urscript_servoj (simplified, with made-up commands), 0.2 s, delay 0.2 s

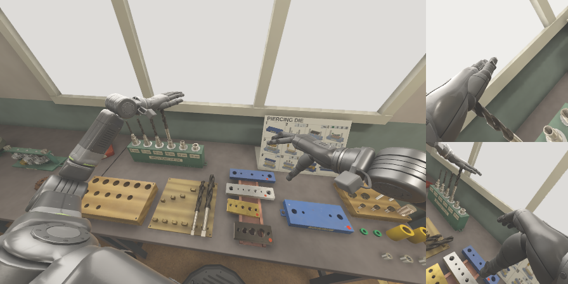R joints 85 57 -80 128 -116 36 -138, 419 -51 303, 18 45 -88, 66 60 44, 96, tips 15 -12 123, 21 106 124, 4 106 125, -13 107 122, -28 104 102. L joints 25 58 2 103 63 -56 0, 543 418 293, 49 -9 -87, -85 16 -50, 30, tips 56 -104 74, 27 -144 97, 4 -153 102, -17 -145 98, -40 -122 86. Torso joints 373. Base. Head 21 41. Camera 71 32 626, 70 28 -66, 36 -93 0
right: servoj([1.4812, 1.0010, -1.3957, 2.2261, -2.0184, 0.6234, -2.4129])
right: rq_move(0)
right: set_thumb([0.015, -0.012, 0.123])
right: set_index([0.021, 0.106, 0.124])
right: set_middle([0.004, 0.106, 0.125])
right: set_ring([-0.013, 0.107, 0.122])
right: set_little([-0.028, 0.104, 0.102])
left: servoj([0.4326, 1.0046, 0.0345, 1.7895, 1.0923, -0.9700, 0.0070])
left: rq_move(176)
left: set_thumb([0.056, -0.104, 0.074])
left: set_index([0.027, -0.144, 0.097])
left: set_middle([0.004, -0.153, 0.102])
left: set_ring([-0.017, -0.145, 0.098])
left: set_little([-0.040, -0.122, 0.086])
set_torso([0.373])
set_base([0.000, 0.000, 0.0000])
set_head([0.3735, 0.7113])

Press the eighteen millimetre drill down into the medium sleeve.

right: servoj([1.4817, 0.9964, -1.3963, 2.2224, -2.0189, 0.6251, -2.4127])
left: servoj([0.3443, 0.9674, 0.0428, 1.7613, 1.0762, -0.8856, -0.0457])
left: rq_move(177)
left: set_thumb([0.056, -0.103, 0.075])
left: set_index([0.027, -0.143, 0.097])
left: set_middle([0.005, -0.153, 0.102])
left: set_little([-0.040, -0.123, 0.086])
set_base([0.000, 0.000, -0.0001])
set_head([0.3752, 0.7110])
